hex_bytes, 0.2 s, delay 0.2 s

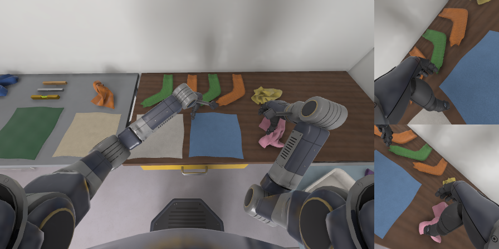R 309 505 335, 0 100 0, -2 0 100, 78, tips 15 1 124, 21 92 126, 4 95 125, -12 95 122, -28 95 107. L 43 598 465, 0 100 0, -33 0 -94, 78, tips 15 -1 124, 21 -92 126, 4 -94 125, -12 -95 122, -28 -96 107. Base. Head 0 57. Camera 1470, 0 84 54, 100 0 0

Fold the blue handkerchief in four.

84C8908797EA8027B48FC7FF85A8007FF7AB80080079C80180079A80080577E8038067FF8138008008009047FF7A68007FF854800800864801800866801806882803800800800800800
